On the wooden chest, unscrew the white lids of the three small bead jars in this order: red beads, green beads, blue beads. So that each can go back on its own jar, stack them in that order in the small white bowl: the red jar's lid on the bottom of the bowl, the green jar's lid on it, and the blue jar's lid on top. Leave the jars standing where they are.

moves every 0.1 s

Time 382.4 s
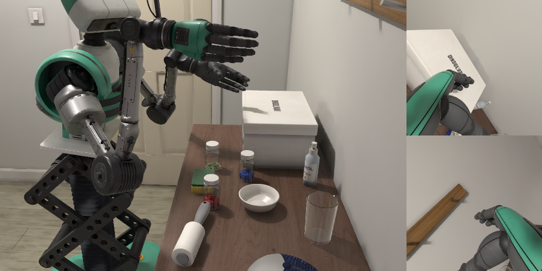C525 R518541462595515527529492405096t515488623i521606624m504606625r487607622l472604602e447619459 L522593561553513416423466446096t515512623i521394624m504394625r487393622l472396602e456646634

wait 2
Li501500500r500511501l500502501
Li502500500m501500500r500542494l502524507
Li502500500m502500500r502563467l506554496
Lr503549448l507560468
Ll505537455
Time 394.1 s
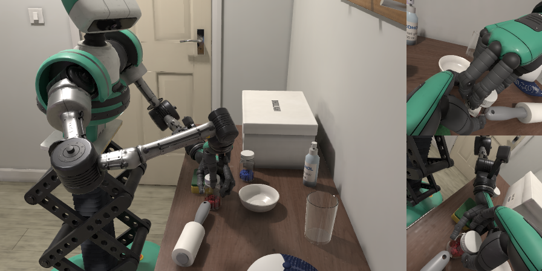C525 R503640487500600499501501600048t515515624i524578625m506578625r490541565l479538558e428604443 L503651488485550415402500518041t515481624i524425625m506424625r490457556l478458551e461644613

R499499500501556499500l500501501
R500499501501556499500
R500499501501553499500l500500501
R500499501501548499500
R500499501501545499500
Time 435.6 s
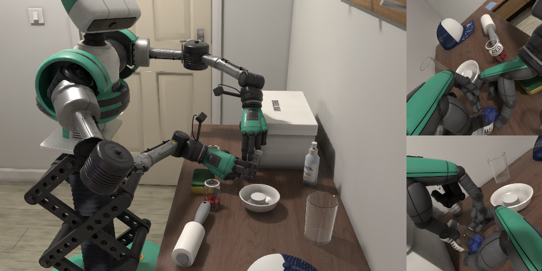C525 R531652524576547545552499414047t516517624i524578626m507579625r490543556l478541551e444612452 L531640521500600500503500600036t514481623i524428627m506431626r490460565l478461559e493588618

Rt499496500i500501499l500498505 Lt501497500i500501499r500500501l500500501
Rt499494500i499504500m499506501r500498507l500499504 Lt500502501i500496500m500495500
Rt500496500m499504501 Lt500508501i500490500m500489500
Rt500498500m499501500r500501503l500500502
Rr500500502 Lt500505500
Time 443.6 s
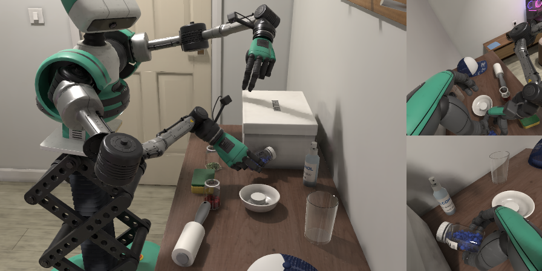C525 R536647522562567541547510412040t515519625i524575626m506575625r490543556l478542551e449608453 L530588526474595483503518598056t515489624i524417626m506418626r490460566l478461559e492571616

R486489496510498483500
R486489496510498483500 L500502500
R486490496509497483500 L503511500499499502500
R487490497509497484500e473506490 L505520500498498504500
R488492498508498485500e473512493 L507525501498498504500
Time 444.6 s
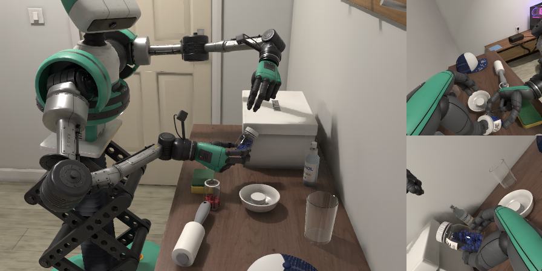C525 R525635520579516559559507419040t515519624i524575626m506575625r490543556l478542551e418623449 L534604526466591478498522597056t515489624i524417626m506418626r490460566l478461559e493581616

R496489498508499484500e451551539 L500522498498498503500
R498492498506500488500e463539536 L498515498499499502500
R499497498e481520521
R500498499501500498500e495506507 L500501500
Re499502502
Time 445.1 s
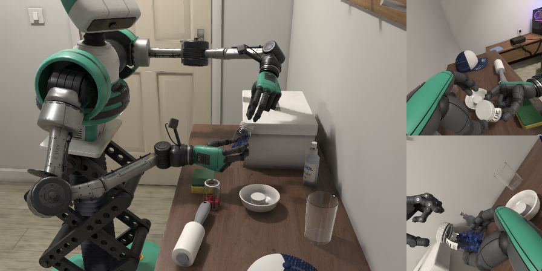C525 R524632519579499561561504421040t514519624i524575626m506575625r490543556l478542551e404638461 L534611526463590476495524597056t515489624i524417626m506418626r490460566l478461559e493585616

R500500500 L500500500
hold
hold
hold
hold
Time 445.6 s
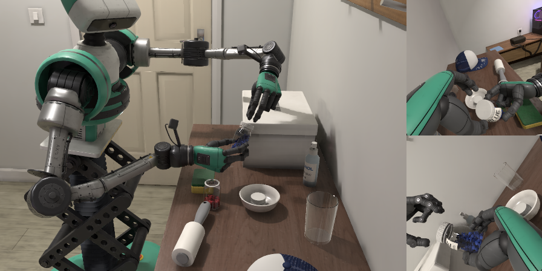C525 R524632519579498561561504421040t514519624i524575626m506575625r490543556l478542551e403638461 L534611526463590476495524597056t515489624i524417626m506418626r490460566l478461559e493585617

hold
hold
hold
L497505501495505498500t500498500i499502500m500502500
L494511501491509495500t500494500m500503500r500500499l501500500
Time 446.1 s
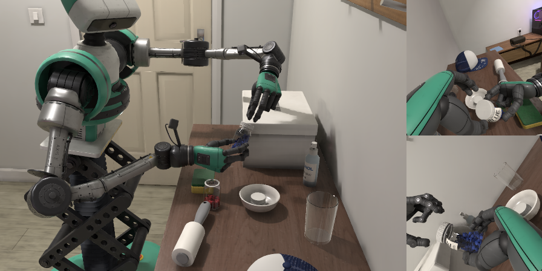C525 R524632519579498561561504421040t514519624i524575626m506575625r490543556l478542551e403638461 L534611526464590475498526597055t515489624i524418626m506418626r490460566l478461559e493586617

L492515500490509495500t500498500r501500500
L493514499493507496500t500495499i500503499m500503499r500500499
L495511498496504498500t501482497i500510498m500510497r500500498l500500498
L497507498t500498500i500504500m500503500r499500500l500501500
L498503499t500492499i500505500m500505500r500499500l500500499
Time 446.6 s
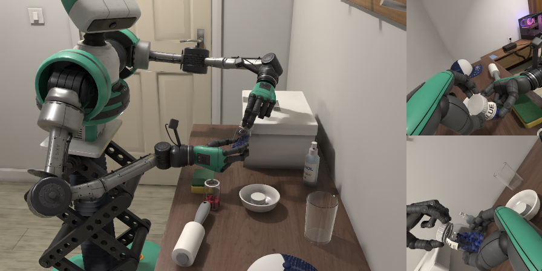C525 R524632519579498561561504421040t514519624i524575626m506575625r490543556l478542551e403638461 L531617525466589469509536593036t516477623i523426625m506426624r490460565l479461558e492593618

Lt499506501i500498500m500498501r500500501l500500501
Lt499506501i500498500r500500501
Lt500504501i500502501m500499501
hold
Lt500499500i500505500
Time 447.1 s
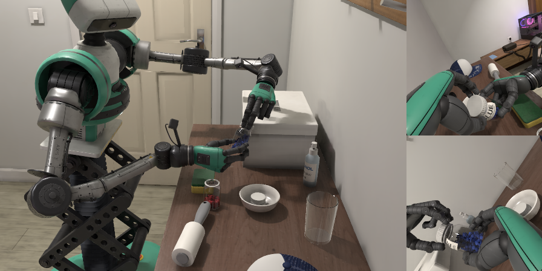C525 R524632519579498561561504421040t514519624i524575626m506575625r490543556l478542551e403638461 L531618525466589469509536593042t515483625i523426626m507424626r490460566l479461559e492593618

Lt501491499i500504499m500504499
Lt502475494i499511497m499512496r500500498l500500498
L500500500t500499500i501500500m500505500r501500500l501500500
Lt500491498i500506499m500505499
Lt502475493i498513497m500512496r500499498l500500498
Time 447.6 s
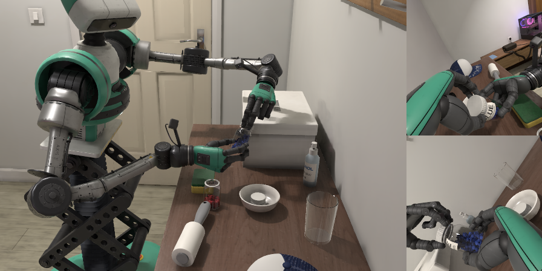C525 R524632519579498561561504421040t514519624i524575626m506575625r490543556l478542551e403638461 L531618525466589469509536593034t515479624i524430625m506428625r491460566l479461559e492593618

Lt504460485i497520494m499518493r499500497l500500497
Lt504463486i498518494m499517493r499500497
Lt503465487m500517494r500500497l501499498
Lt502473491i498515496m500514495r500500497l501499498
Lt501479494i498511497m500510497l501499498
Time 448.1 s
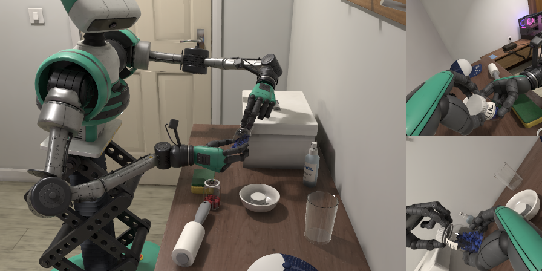C525 R524632519579498561561504421040t514519624i524575626m506575625r490543556l478542551e403638461 L531618525466589469509536593031t515476624i525431625m506429625r490460562l479460555e492593618

Lt501481495i498510498m500509497r500500497l500500498
Rt501511498i499494499m500495499 Lt501484496i498508498m500508498l500500498
Rt499500500i500499500m500499500 Lt501488498i499507499m500506499r500499497l500500498
Rt500499500i500501500m500501500 Lt501486497i499508498m500507498l500499498
Rt500499500i500502500m500502500 Lt501481495i499510497m500509497
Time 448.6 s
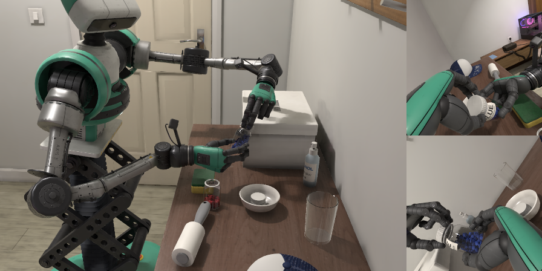C525 R524632519579498561561504421044t514517625i524576626m506576626r490543556l478542551e403638461 L531618525466589469509536593033t515478624i524431625m506429625r490459557l479460552e492593618

Rt500499500i500502500m500502500 Li498510498r500499499l500499499
Rt500498500i500503500m500503500 Lt502479495i498510498
Rt501493500i500507500m500507500r500500503l500499503 Lt502477494i498511497m500510497r499499499
Rr500499504 Lr499499499
Rr500498507l501498506 Lt502478494
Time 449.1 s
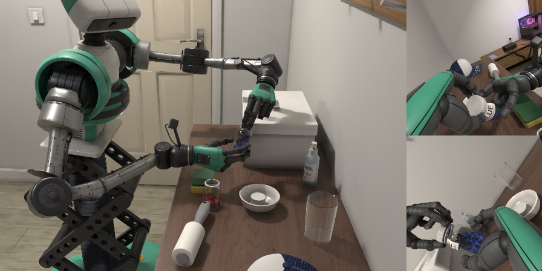C525 R524632519579498561561504421056t515511625i524583626m506583626r490542558l478541553e403638461 L531618525466589469509536593032t515477624i524431625m506429625r490458556l478459551e492593618

Rm501501500l500499504 Lt502479494
R496499498r500500503l500500503
R489498494r500500502l500500502e486497499
R484497492499502502500t500497500i500503500m500503500r500500502e481497500
R483497492496506505500e483499502 Lt502478494r500499500
